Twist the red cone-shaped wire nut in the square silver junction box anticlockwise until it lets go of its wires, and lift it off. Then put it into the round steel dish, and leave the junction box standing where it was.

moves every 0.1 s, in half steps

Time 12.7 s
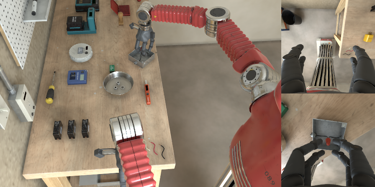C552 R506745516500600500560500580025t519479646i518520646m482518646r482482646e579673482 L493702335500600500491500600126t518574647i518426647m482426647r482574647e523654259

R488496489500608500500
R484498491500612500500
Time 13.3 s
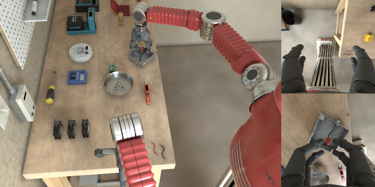C552 R501745515500600500596499472023t519480647i518520646m482519646r482481646e574676480 L493702335500600500491500600126t518574647i518426647m482426647r482574647e523654259

R484496511502618501500e479512492
R488498513500620500500e476514489
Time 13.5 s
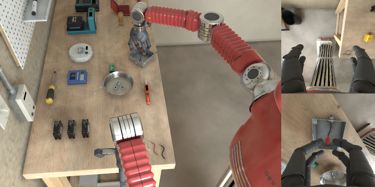C552 R499745516500600500576500435023t519480647i518520646m482519646r482481646e572677479 L493702335500600500491500600126t518574647i518426647m482426647r482574647e523654259

R490496517500622500500
R494498518500624500500
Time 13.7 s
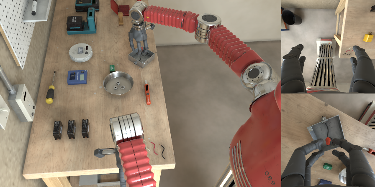C552 R498745517500600500552500414023t519480647i518520646m482519646r482481646e570679478 L493702335500600500491500600126t518574647i518426647m482426647r482574647e523654259

R499498519500624500500
R503498520500620500500
